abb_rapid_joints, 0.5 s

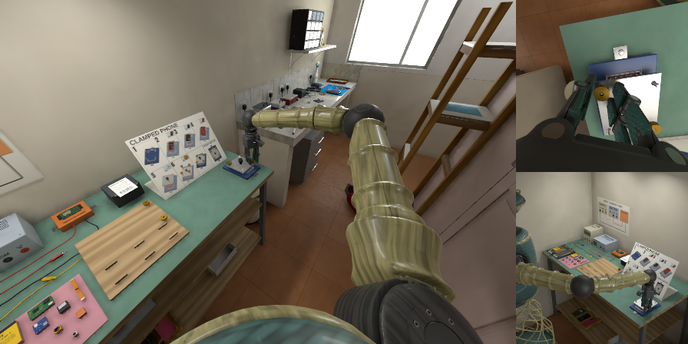R joints 106 50 61 78 103 76 -155, 859 -447 60, -1 0 -100, 2 100 0, 31. Torso joints 594. Base. Camera 125 -45 634, 67 -40 -62, -51 -86 0
MoveAbsJ [105.7,50.4,61.1,78.4,103.5,76.4,-154.9], vmax, fine, tool0;
g_MoveTo 31.1;
Set_torso [593.8];
Set_base [0.0,0.0,0.0];

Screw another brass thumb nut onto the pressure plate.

MoveAbsJ [105.6,50.4,61.3,78.3,103.4,76.5,-159.3], vmax, fine, tool0;
g_MoveTo 13.1;
Set_base [0.1,0.0,0.0];
